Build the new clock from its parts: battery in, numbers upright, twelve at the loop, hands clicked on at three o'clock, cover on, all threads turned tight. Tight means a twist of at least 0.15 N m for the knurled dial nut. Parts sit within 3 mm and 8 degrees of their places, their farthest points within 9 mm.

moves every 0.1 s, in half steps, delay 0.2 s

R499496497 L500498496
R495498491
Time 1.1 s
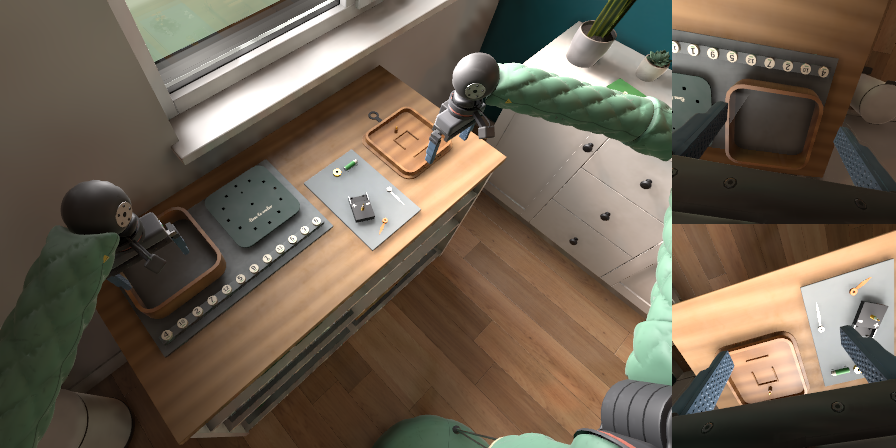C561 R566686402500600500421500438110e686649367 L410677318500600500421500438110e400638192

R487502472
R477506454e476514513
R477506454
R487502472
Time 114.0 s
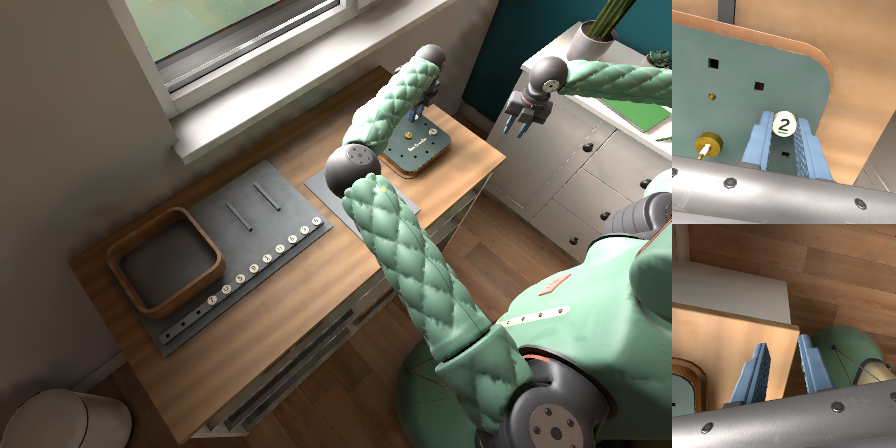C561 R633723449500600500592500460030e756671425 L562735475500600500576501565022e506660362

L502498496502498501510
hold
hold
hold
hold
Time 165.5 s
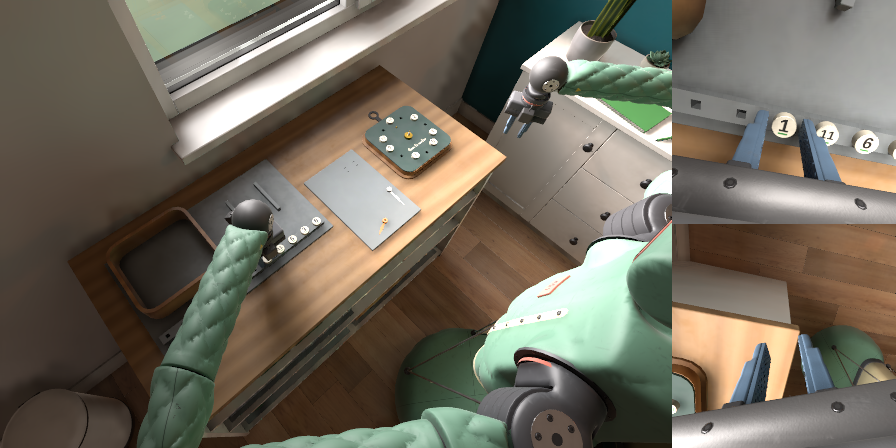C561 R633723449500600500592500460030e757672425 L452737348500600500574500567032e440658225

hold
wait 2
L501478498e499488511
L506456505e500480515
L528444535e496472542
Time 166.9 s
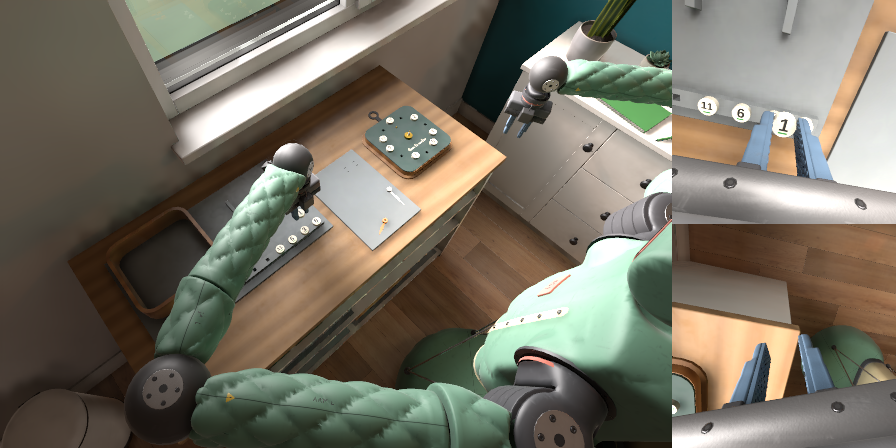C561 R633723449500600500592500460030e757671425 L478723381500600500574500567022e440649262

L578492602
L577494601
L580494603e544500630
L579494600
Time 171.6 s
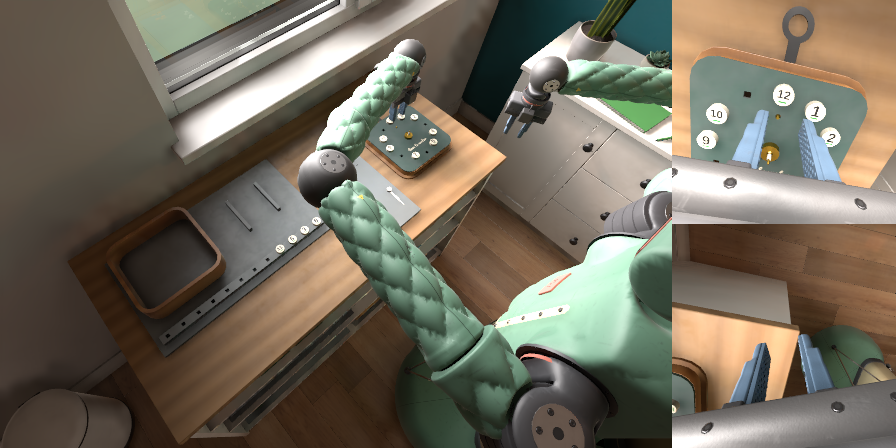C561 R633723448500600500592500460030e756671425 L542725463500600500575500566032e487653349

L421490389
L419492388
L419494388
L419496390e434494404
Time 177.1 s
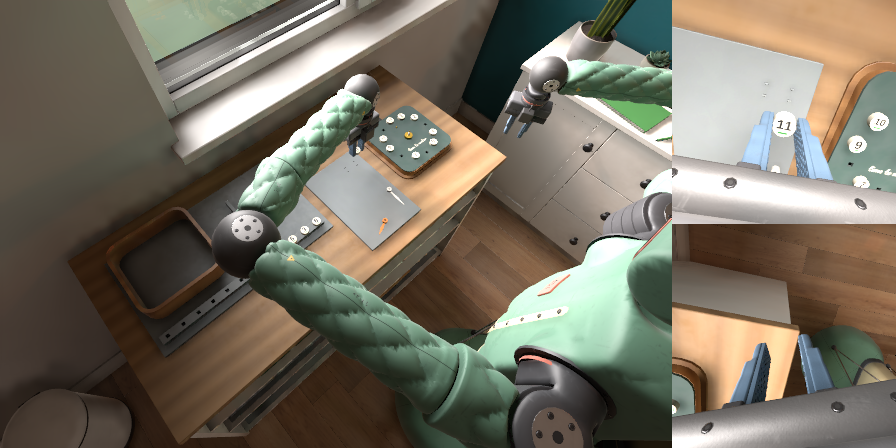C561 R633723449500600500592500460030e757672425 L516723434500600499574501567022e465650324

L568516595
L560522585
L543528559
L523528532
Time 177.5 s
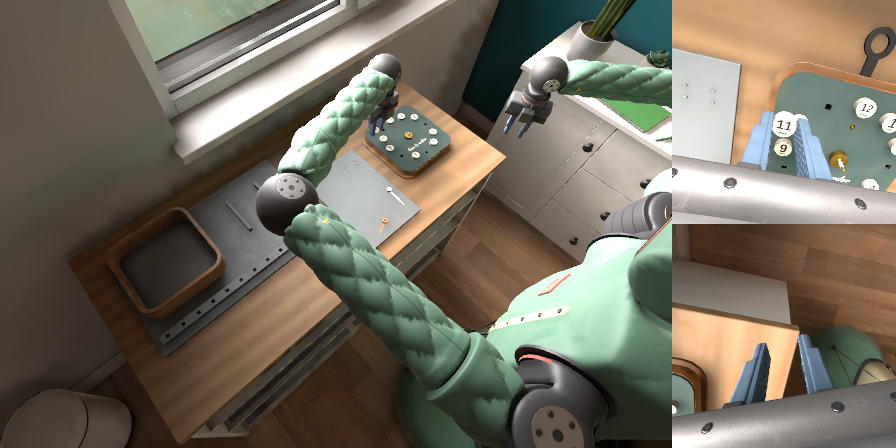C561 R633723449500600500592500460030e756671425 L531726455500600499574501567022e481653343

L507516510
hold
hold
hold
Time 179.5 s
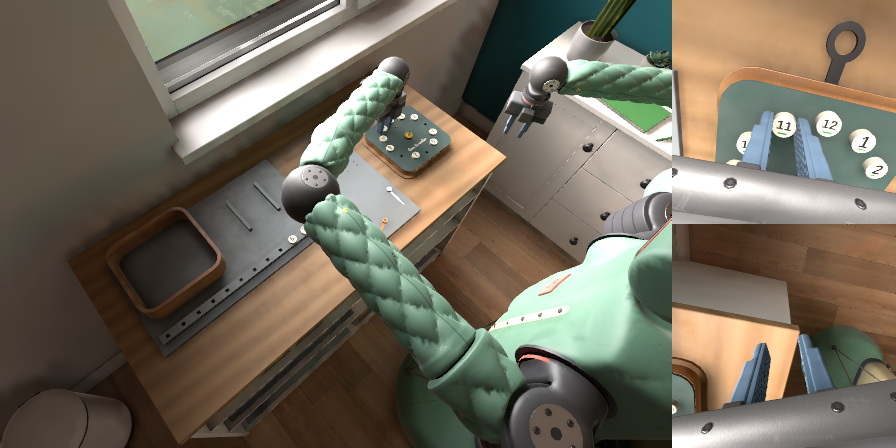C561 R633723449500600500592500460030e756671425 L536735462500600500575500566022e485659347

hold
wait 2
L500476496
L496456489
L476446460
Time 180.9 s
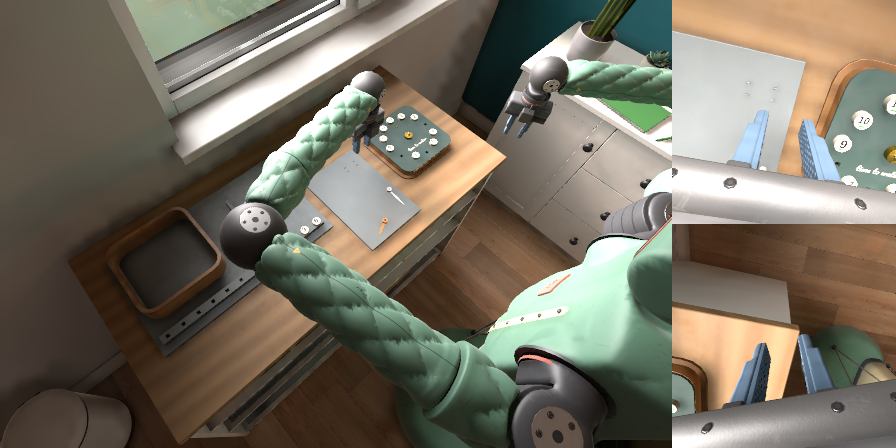C561 R633723449500600500592500460030e757672425 L513723428500600501575500566032e459649314

L428500388e452502394
L427500387500498500500
L428502390
L428504390
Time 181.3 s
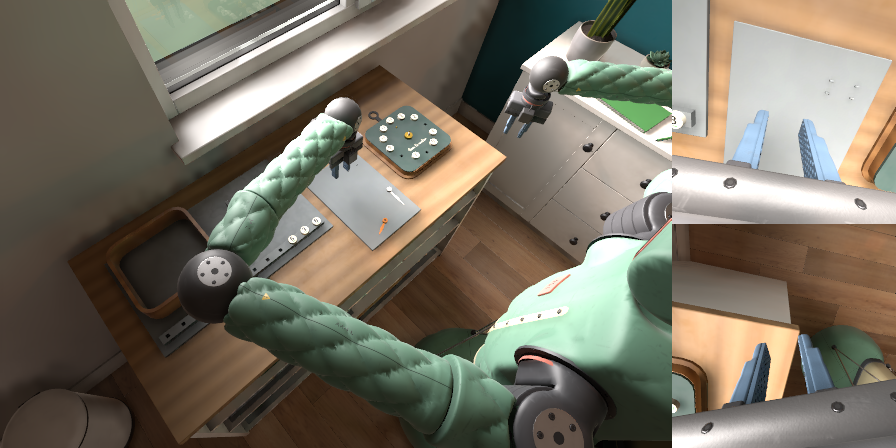C561 R633723448500600500592500460030e757672425 L497724405500600501575500566032e447648290

L429506390
L430510389e479510389
L429514390e484510387
L432518394e489516394
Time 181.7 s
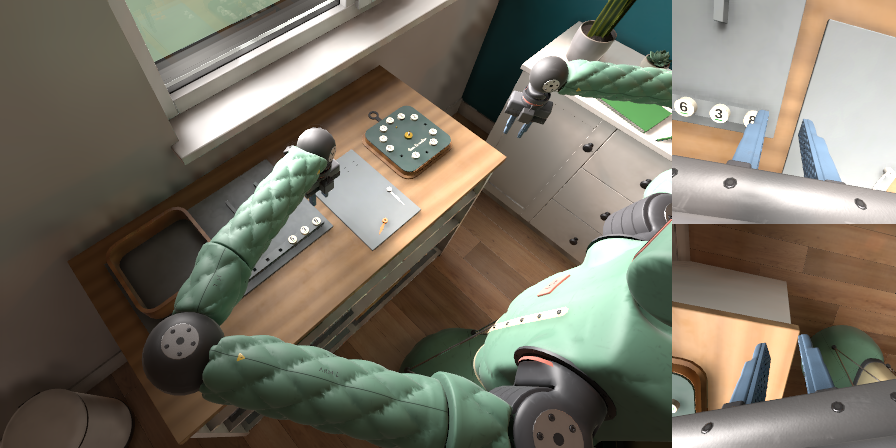C561 R633723448500600500592500460030e757672425 L482725383500600501575500567032e441650265

L439526404e493524404
L458530434498498499500e496522441
L476530462e498518475
L490520484
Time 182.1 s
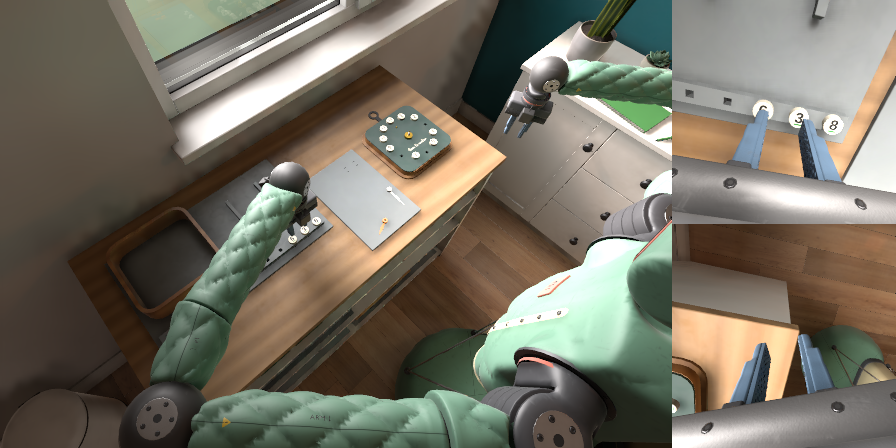C561 R633723448500600500592500460030e757672425 L470731365500600501574500567032e439653244

hold
hold
hold
L500508496
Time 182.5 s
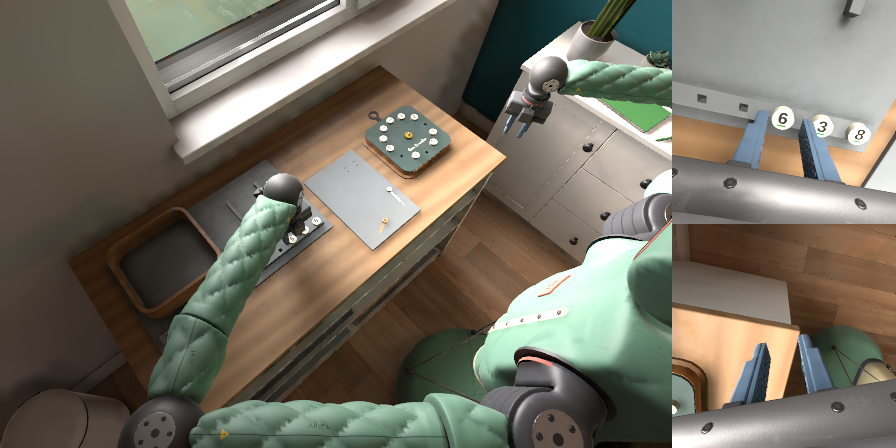C561 R633723449500600500592500460030e757671425 L469733363500600500574500567032e439654242

L500518496
L500518496500502500500
L499510497
hold
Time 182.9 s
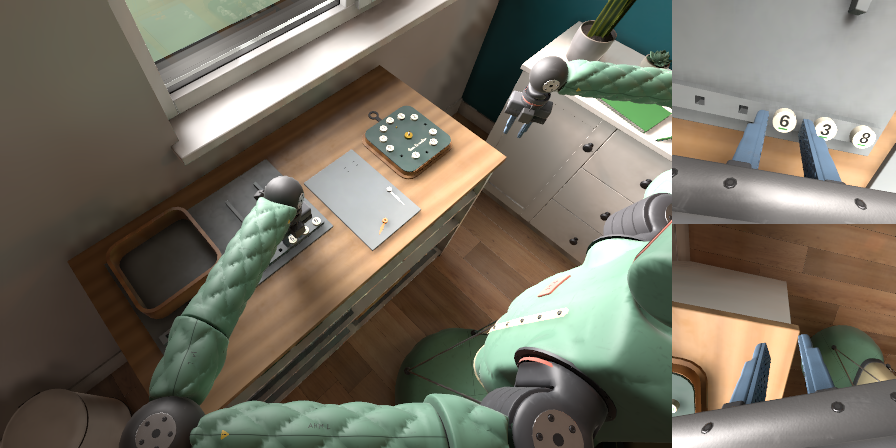C561 R633723449500600500592500460030e757671425 L468736362500600500574500567032e439655242

hold
L501496498502500501467
hold
hold
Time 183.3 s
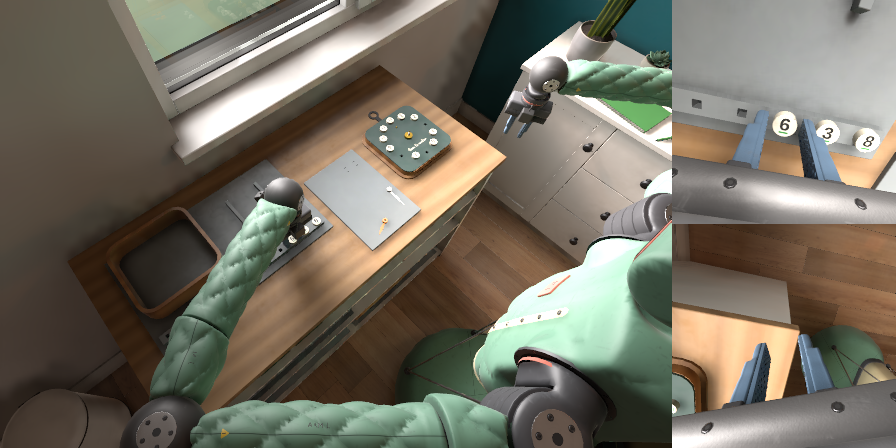C561 R633723449500600500592500460030e757671425 L468737363500600500575500567032e439656242

hold
hold
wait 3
L501478498
L505460503
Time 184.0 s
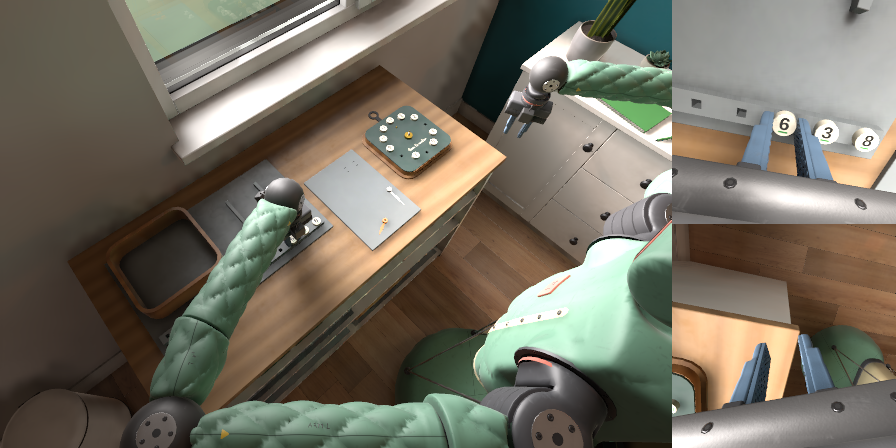C561 R633723449500600500592500460030e757671425 L468737363500600500575500567022e439656242

L531448523
L562450546e503472570
L584458565
L593470571
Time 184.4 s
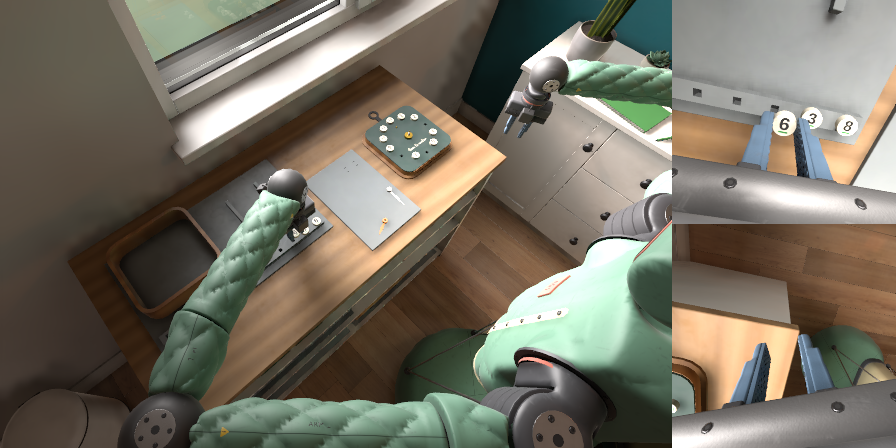C561 R633723448500600500592500460030e757672425 L475728367500600500575500567022e439651248

L598482574
L598488574e519490621
L598490574e524492621
L598490574500502500500e527496618
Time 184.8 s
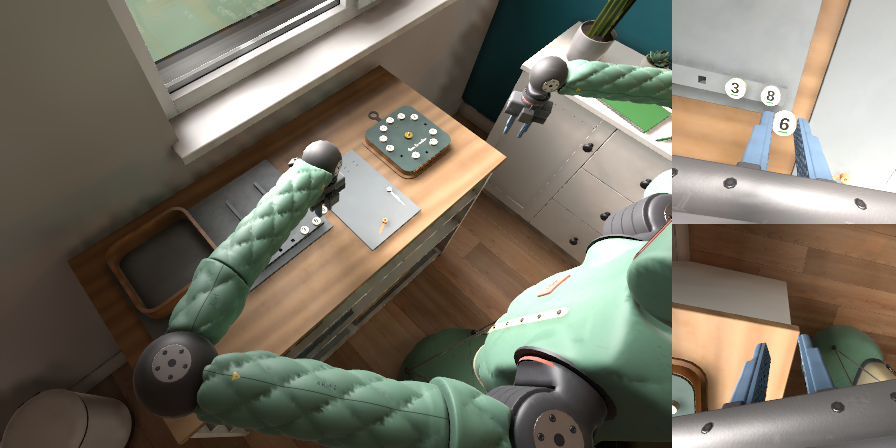C561 R633723449500600500592500460030e757672425 L494724383499600500575500567022e442648270

L598492574e533500619
L598494574e539498617
L598494574e544500615
L600496575e551504618
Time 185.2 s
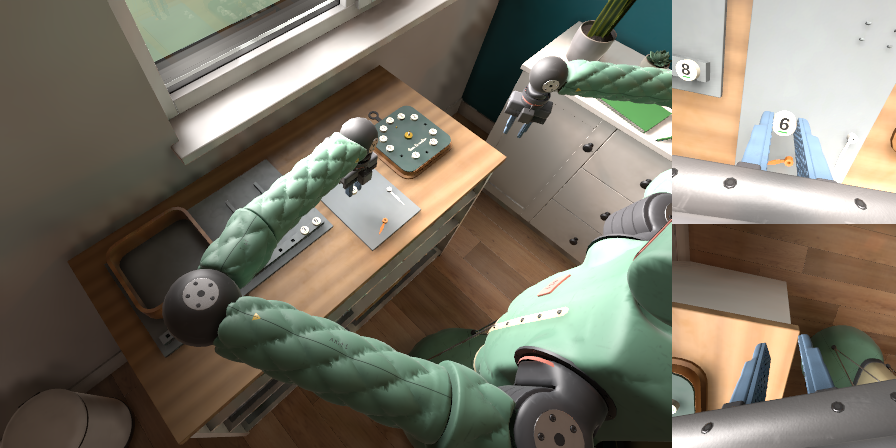C561 R633723449500600500592500460030e757672425 L514723398499600499575501566022e449646293

L596498573e553508610
L596498573e561506612
L598500574
L598502574
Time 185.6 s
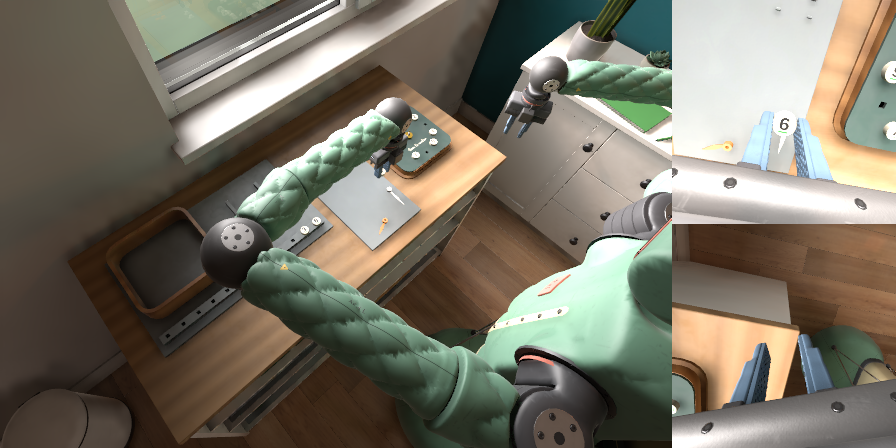C561 R633723449500600500592500460030e757671425 L535723414499600499575501566022e460646315

L598506574503502499500
L595510575
L591516570
L580524561
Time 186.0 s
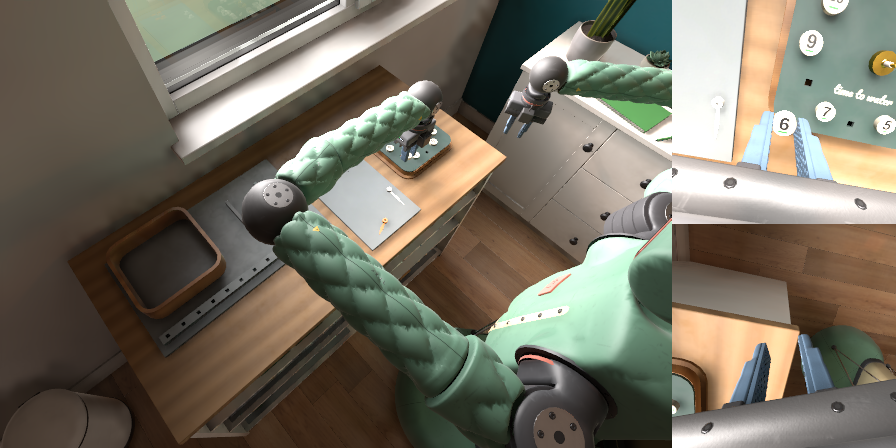C561 R633723449500600500592500460030e757671425 L556725430500600500576500565022e474648335

L560528543
L534526522
L511514505
L503504499
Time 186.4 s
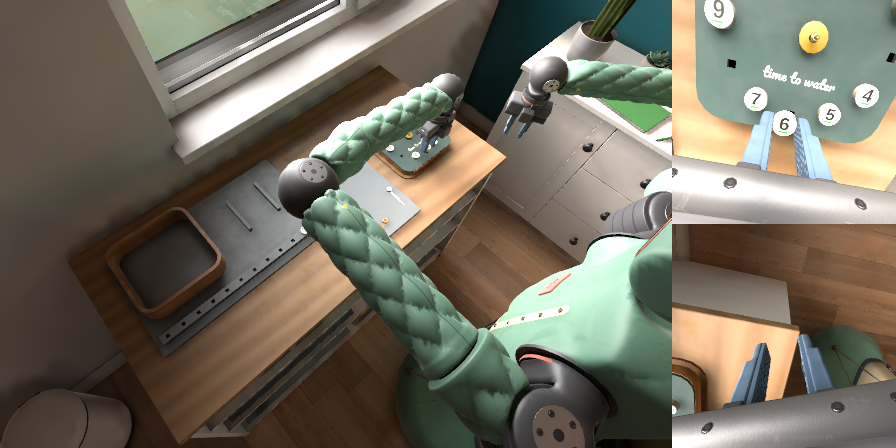C561 R633723449500600500592500460030e756671425 L568731440500600500576500565022e485652347

hold
hold
L501500498
L501502498
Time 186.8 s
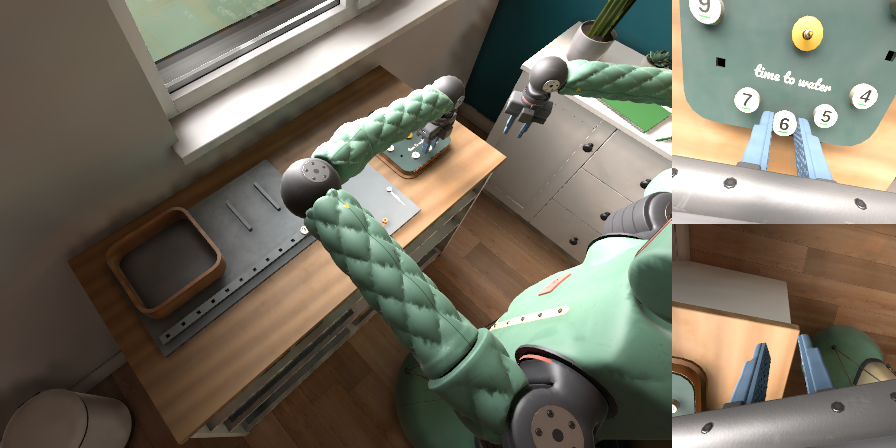C561 R633723448500600500592500460030e756671425 L569731440500600500576500565022e485653347

L499510497500502500500
L499516497
L499520497500500500500
L501522498
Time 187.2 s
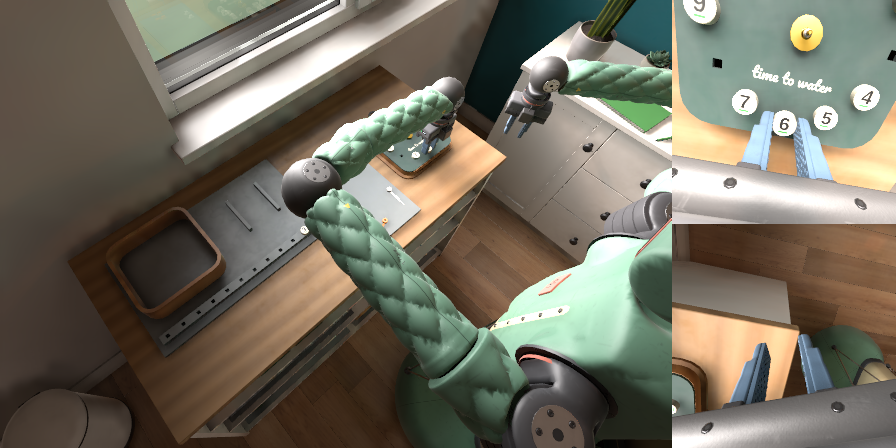C561 R633723449500600500592500460030e756671425 L569734440500600500576500565022e486654347

L501518498
L499510497
L499504497
L499498497
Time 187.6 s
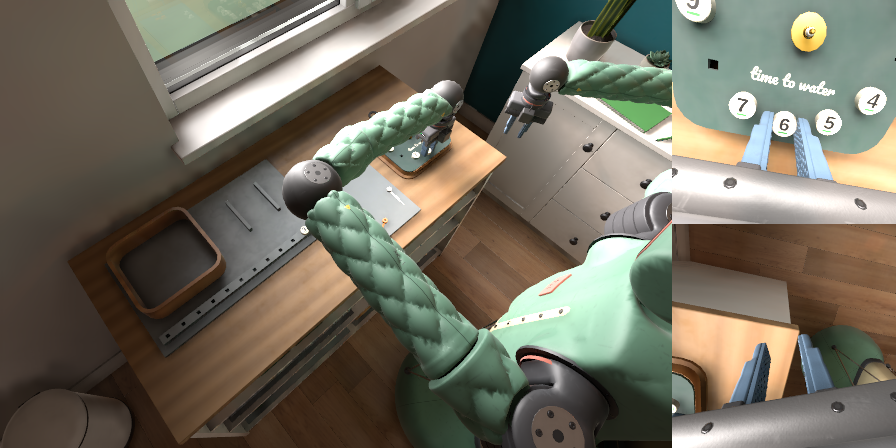C561 R633723448500600500592500460030e756671425 L569735440500600500576500565023e486655348

L499496497
hold
hold
L499496497500500500510
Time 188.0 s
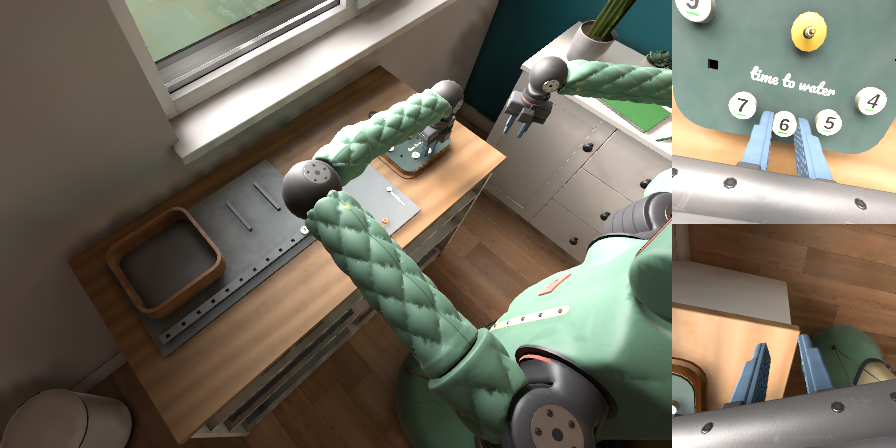C561 R633723449500600500592500460030e756671425 L569735440500600500576500565022e486655348

hold
hold
hold
hold
hold
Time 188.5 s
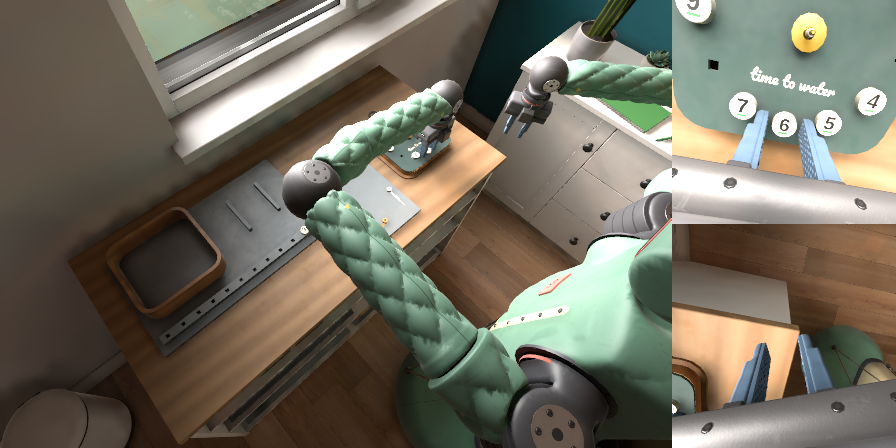C561 R633723449500600500592500460030e756671425 L569735440500600500576500565032e486655348

L500478496
L493458492
L465448471
L437454447e453472450
L412464429
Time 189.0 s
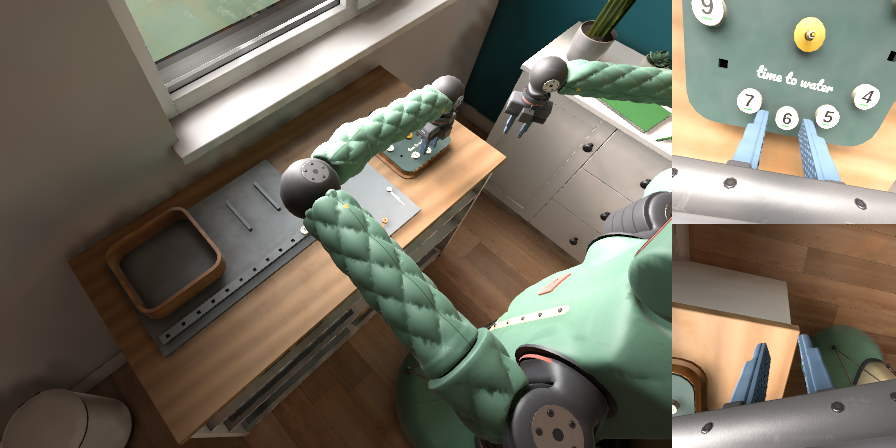C561 R633723449500600500592500460030e756671425 L566729438500600500576500565032e483651345

L404476423500498500500
L402486422
L400492421
L401494419
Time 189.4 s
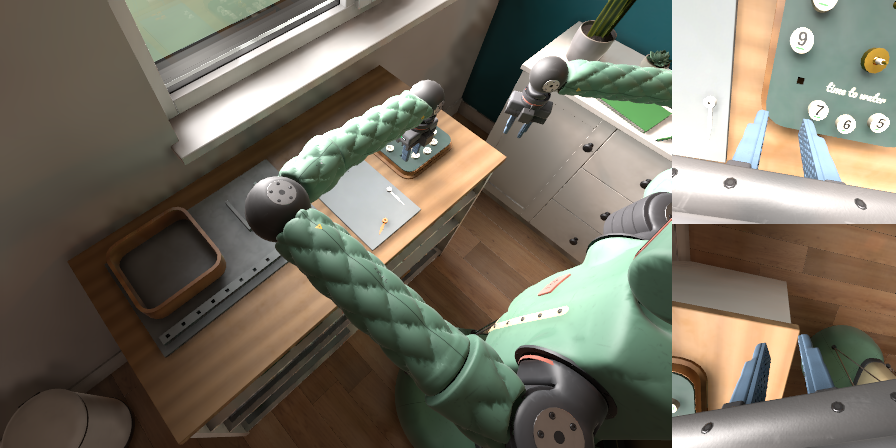C561 R632723448500600500592500460030e756672425 L547724423500600500575500566032e468647327

L399496418
L400498421
L402500422500498500500e451502400
L402500422
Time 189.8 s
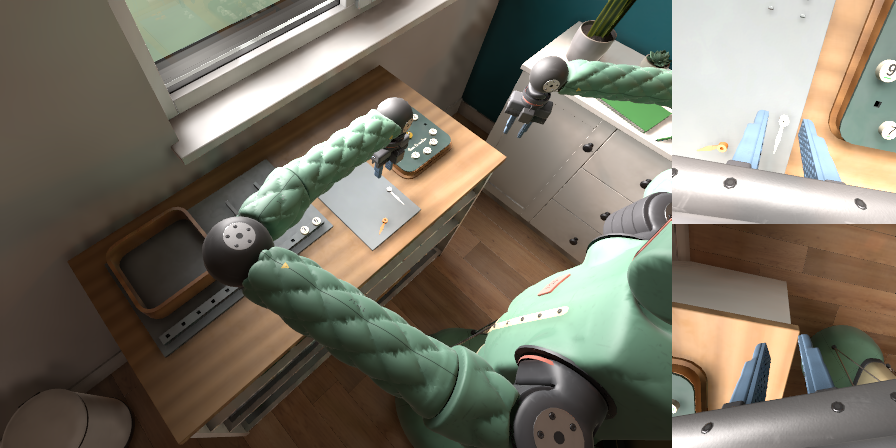C561 R633723448500600500592500460030e757672425 L526723408500600500575500566032e454647306

L402500422
L402504422
L403506420e473508402
L401510419
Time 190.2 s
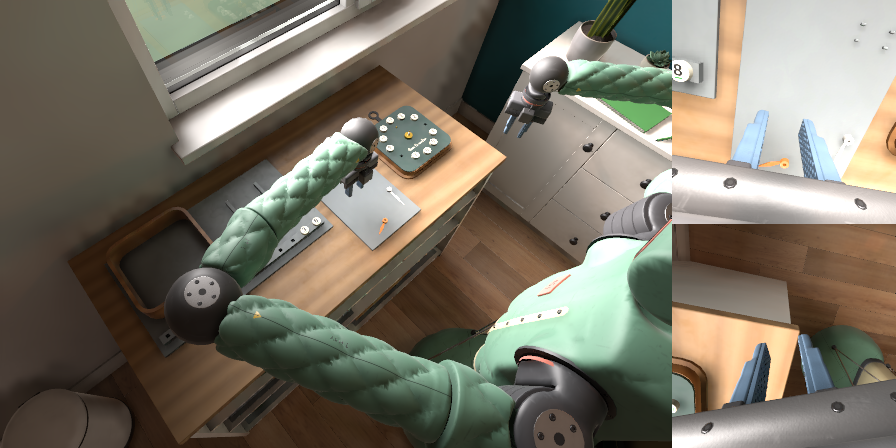C561 R633723448500600500592500460030e757672425 L505724392500600501575500566032e445648283

L404512423500498500500
L408520427
L416526433
L441530451e495518454
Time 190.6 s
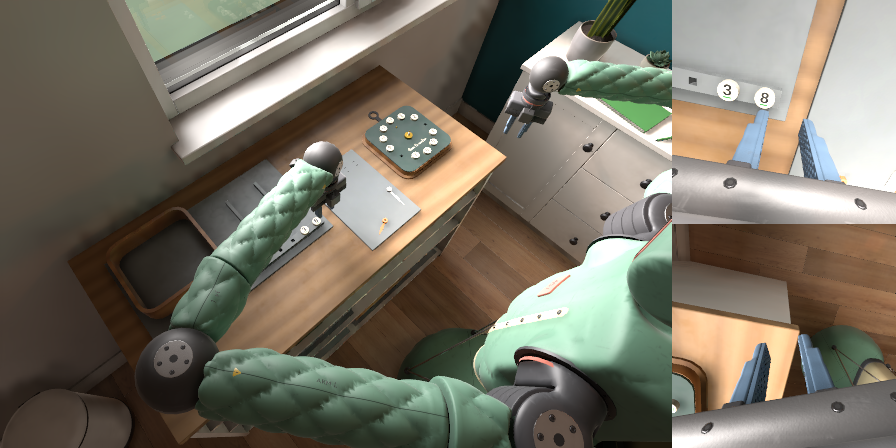C561 R633723448500600500592500460030e757672425 L485727377500600501574499567032e440651260

L469528472
L487516490
L495506496
hold
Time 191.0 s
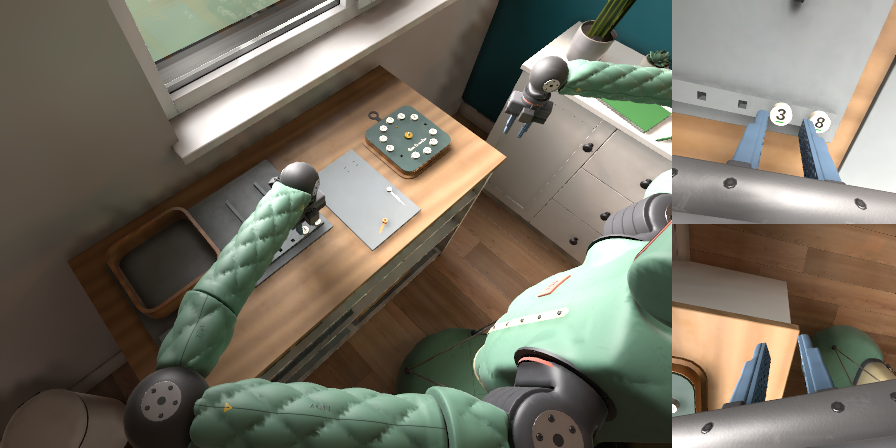C561 R633723449500600500592500460030e757671425 L477733370500600500574500567032e439653252

hold
L501508498
L499520497
L499520497
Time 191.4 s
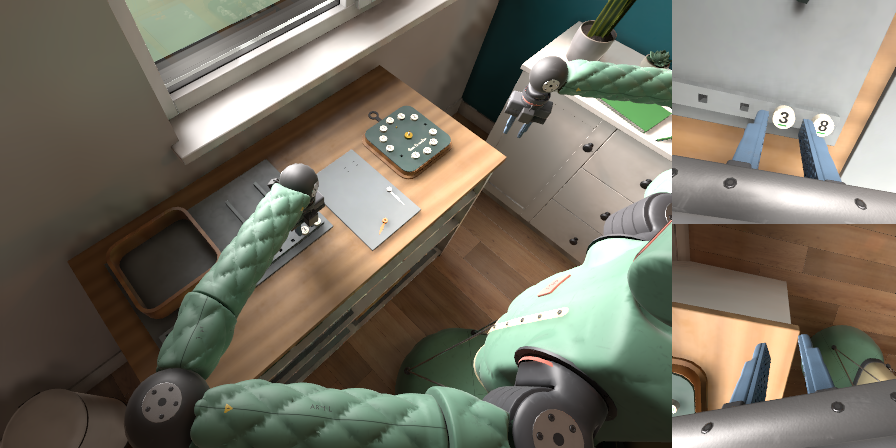C561 R633723448500600500592500460030e757671425 L476734370500600500574500567032e439654252

L499510497
hold
hold
L501496498500500500467
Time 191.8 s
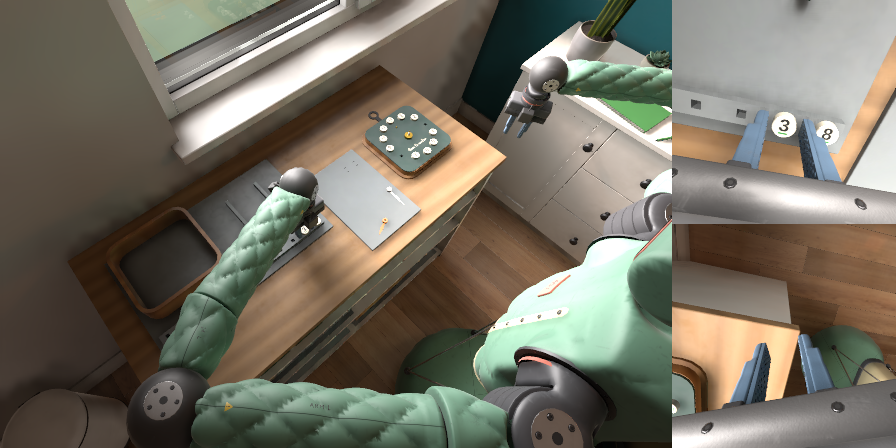C561 R633723449500600500592500460030e757671425 L476737370500600500574500567032e439655252

hold
hold
hold
hold
hold
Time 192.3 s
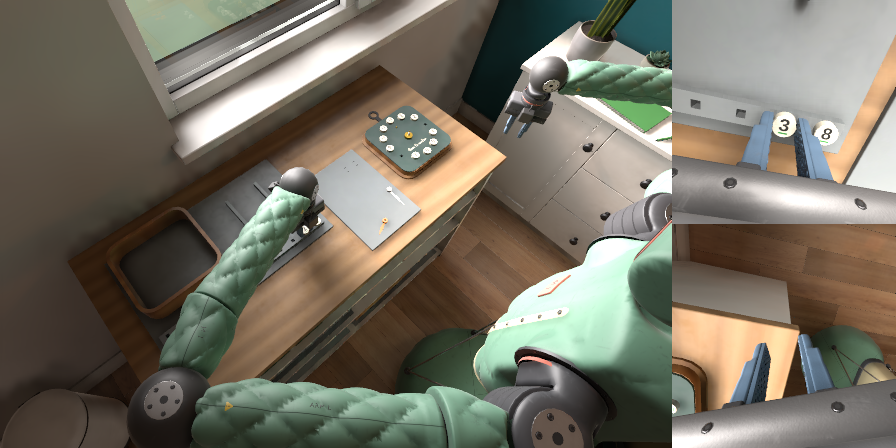C561 R633723449500600500592500460030e757671425 L476737370500600500574500567022e439655252

L503476499
L509454504
L533440533
L561444563e511470586
L582456586e516474618
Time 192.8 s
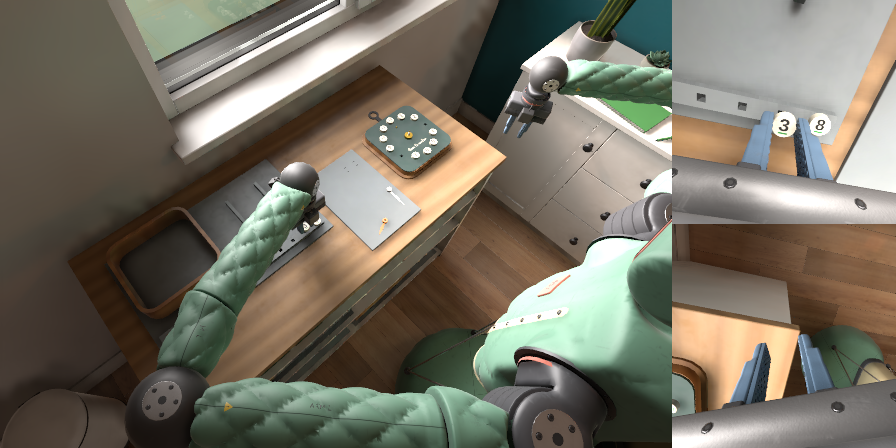C561 R633723448500600500592500460030e757671425 L479730373500600501574499567022e439652255

L589468594e523484627
L591476595e528490630
L593480595e535492630
L593480595e543494632
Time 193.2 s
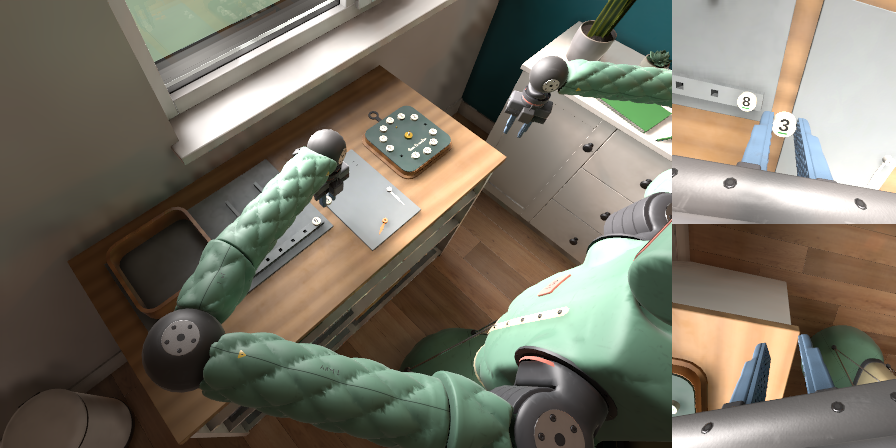C561 R633723449500600500592500460030e757672425 L497723391500600500574500567022e444647278

L592486593e547498627
L594486596502502501500
L594488598
L593490595
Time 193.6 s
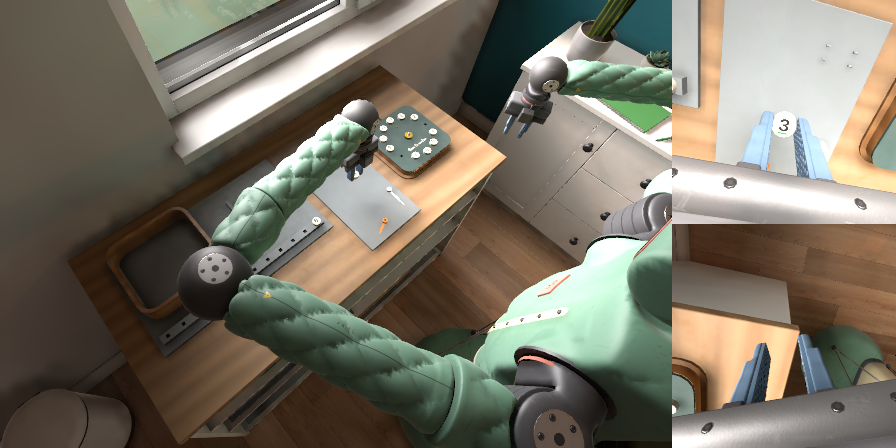C561 R633723449500600500592500460030e757671425 L516720411500600500574500567022e453645303

L591490595
L593492595
L592494597e583510611
L594498598501502498500e592512611
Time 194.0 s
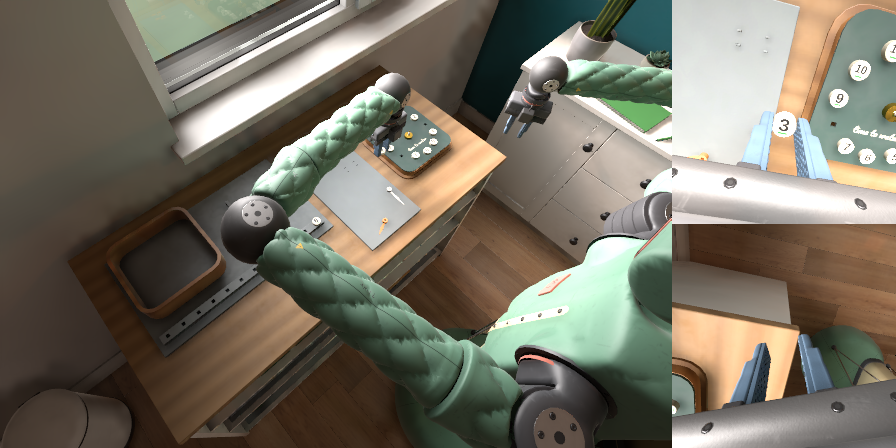C561 R633723449500600500592500460030e757671425 L535719431500600500575500567022e467646326

L591500595
L591508595
L591514595
L585528588
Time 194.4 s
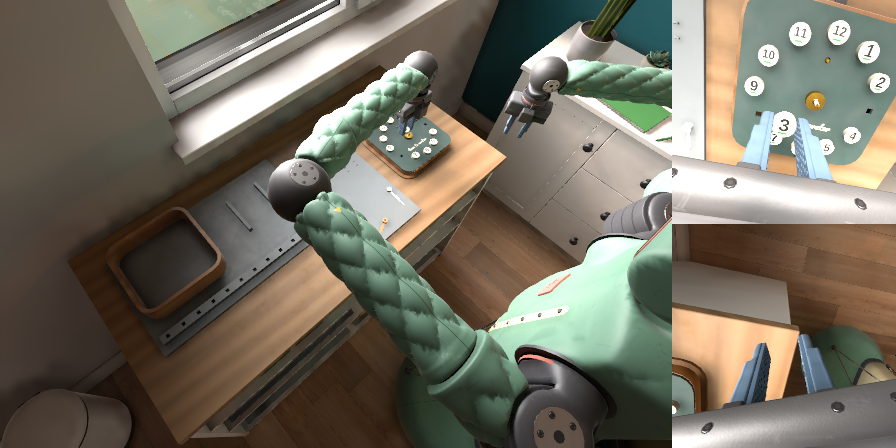C561 R633723449500600500592500460030e756672425 L555720452500600499575500566022e486648347

L576540579
L551546552
L523542526
L504524506
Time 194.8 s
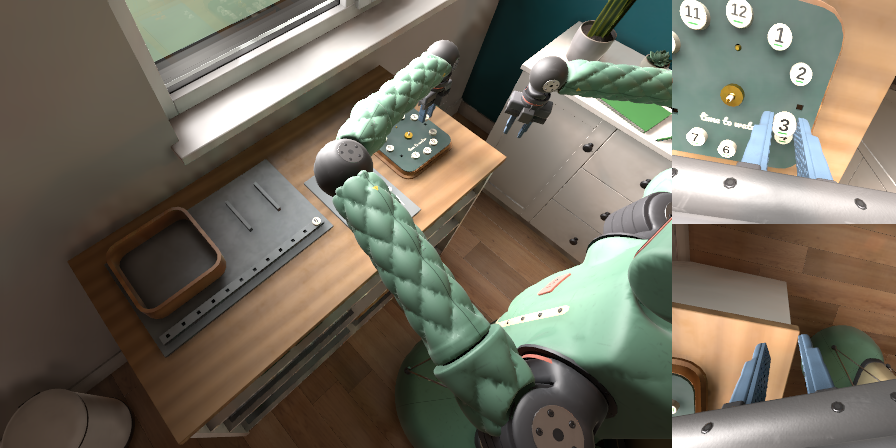C561 R633723449500600500592500460030e756672425 L570728468500600499575500566022e504654361

L501506498502502501500
hold
hold
L499498497
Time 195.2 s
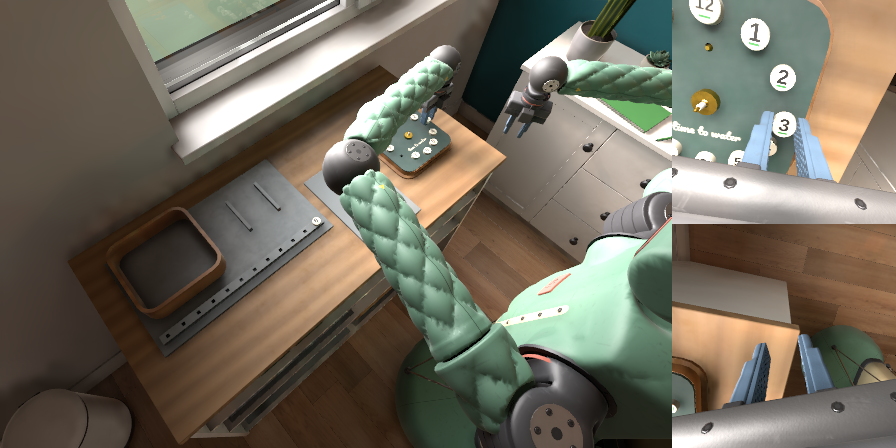C561 R633723448500600500592500460030e756672425 L571731469500600500576500565022e505656362

L499502497500498500500
L499512497
L499520497
L499522497
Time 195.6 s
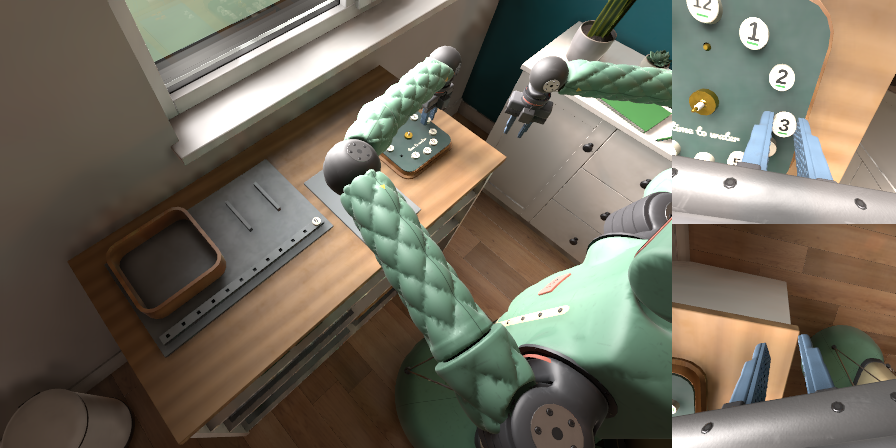C561 R633723449500600500592500460030e756672425 L571733469500600500575500566022e505657362

L499522497
L501518498
L499510497
L499504497
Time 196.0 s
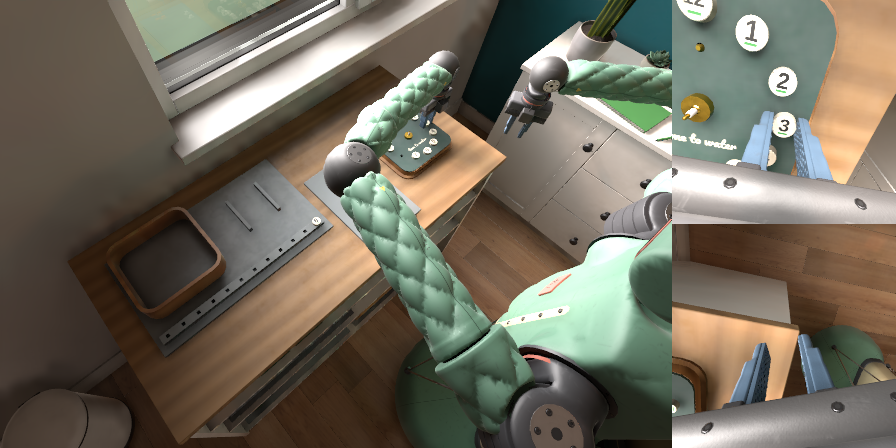C561 R633723448500600500592500460030e756671425 L571735469500600500575500566022e505659362

L499498497
hold
hold
hold
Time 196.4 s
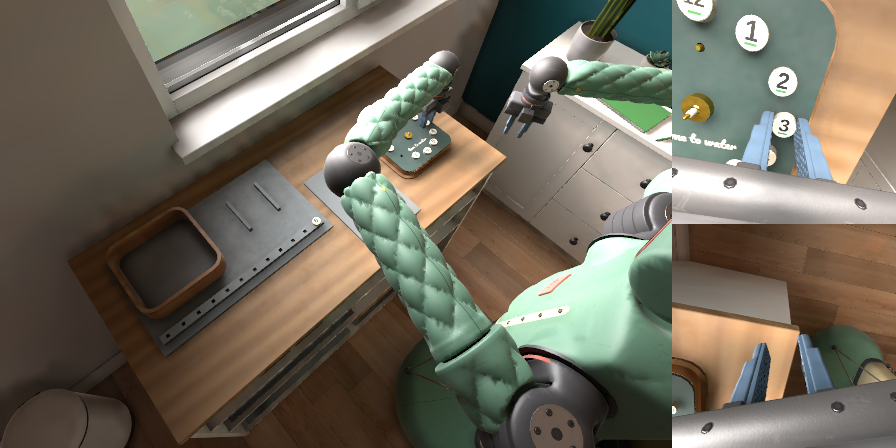C561 R633723449500600500592500460030e756672425 L571735469500600500575500566022e505658362

L499498497500500500510
hold
hold
hold
hold
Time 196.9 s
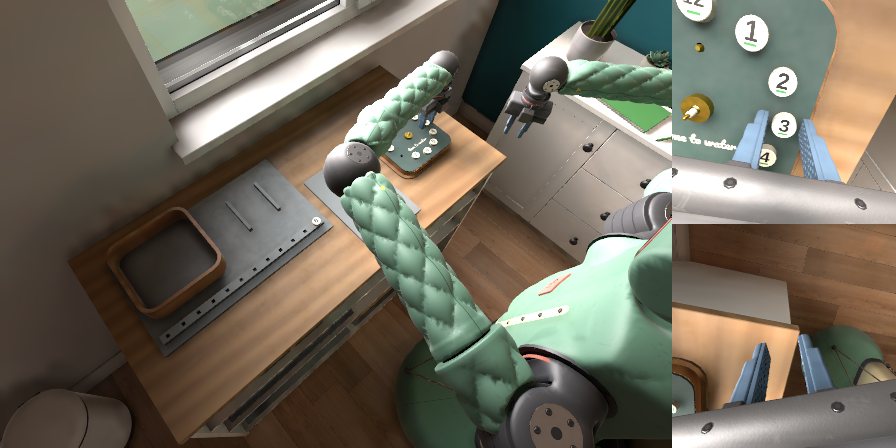C561 R633723449500600500592500460030e756672425 L571735469500600500575500566032e505659362

hold
L499476497
L496456494
L474440470
L452442442
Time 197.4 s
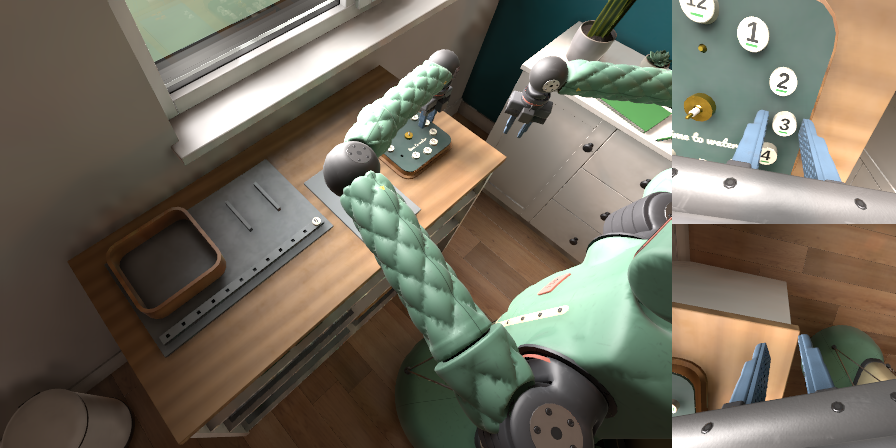C561 R633723449500600500592500460030e756672425 L570731469500600500575500566032e505656361

L429454421
L419468408
L416484406
L414488405
